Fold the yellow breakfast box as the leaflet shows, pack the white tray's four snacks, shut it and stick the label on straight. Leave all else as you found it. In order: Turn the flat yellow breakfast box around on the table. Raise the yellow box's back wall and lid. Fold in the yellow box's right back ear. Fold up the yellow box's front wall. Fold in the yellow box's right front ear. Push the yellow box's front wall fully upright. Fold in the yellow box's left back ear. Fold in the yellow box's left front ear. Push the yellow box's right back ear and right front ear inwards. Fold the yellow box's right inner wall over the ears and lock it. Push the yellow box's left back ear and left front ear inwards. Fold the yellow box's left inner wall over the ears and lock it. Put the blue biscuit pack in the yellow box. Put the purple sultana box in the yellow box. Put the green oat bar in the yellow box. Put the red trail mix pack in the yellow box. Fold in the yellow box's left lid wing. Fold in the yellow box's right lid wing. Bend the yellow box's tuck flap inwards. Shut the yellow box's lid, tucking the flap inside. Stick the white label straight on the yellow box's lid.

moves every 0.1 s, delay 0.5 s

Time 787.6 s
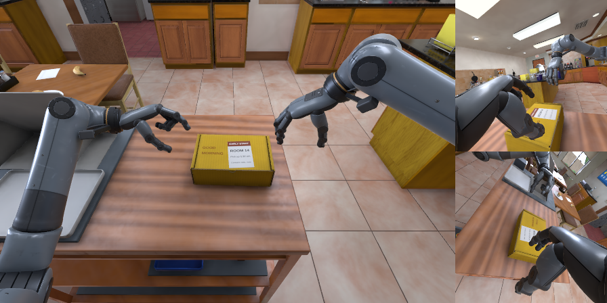C546 R548588349514599497409514539080t517499624i528595625m506595625r483595621e618559276 L468592355571569484435553445039t517491624i527416625m506456575r487460567e408609272 E500545

hold
hold
hold
hold
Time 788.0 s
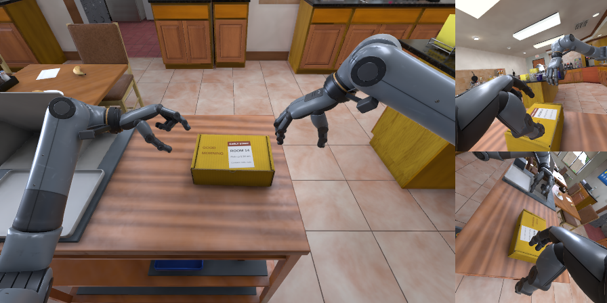C546 R548588349514599496409515539080t517499624i528595625m506595625r483595621e618559276 L468592355571569484435553445039t517491624i527416625m506456575r487460567e408609272 E500545

hold
hold
hold
hold
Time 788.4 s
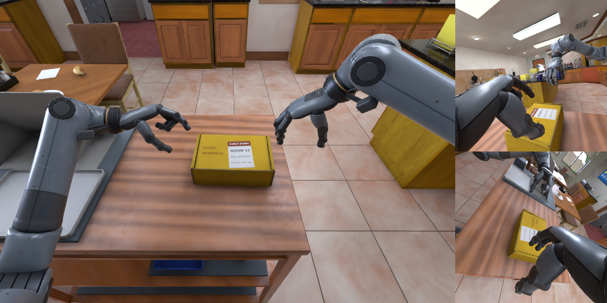C546 R548588349514599496409515539080t517499624i528595625m506595625r483595621e618559276 L468592355571569484435553445039t517491624i527416625m506456575r487460567e409609272 E500545

hold
hold
hold
hold
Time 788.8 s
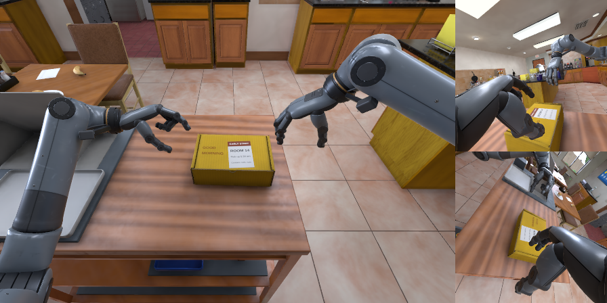C546 R548588349514599496409515539080t517499624i528595625m506595625r483595621e618559276 L468592355571569484435553445039t517491624i527416625m506456575r487460567e408609272 E500545

done
